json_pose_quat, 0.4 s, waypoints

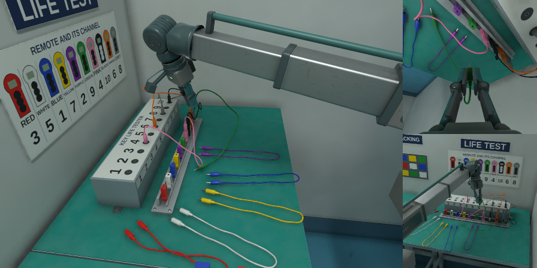R 353 733 182, 25 -24 -94, 71 70 1, 10. Base. Camera -385 571 538, 83 15 -53, 16 -99 -4
{"arm": {"position": [0.353, 0.733, 0.182], "rotation": [0.165, 0.380, 0.908, -0.062], "gripper": 0.010}, "base": [0.000, 0.000, 0.000]}

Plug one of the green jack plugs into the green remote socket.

{"arm": {"position": [0.326, 0.768, 0.137], "rotation": [0.300, 0.121, 0.946, -0.039], "gripper": 0.000}}
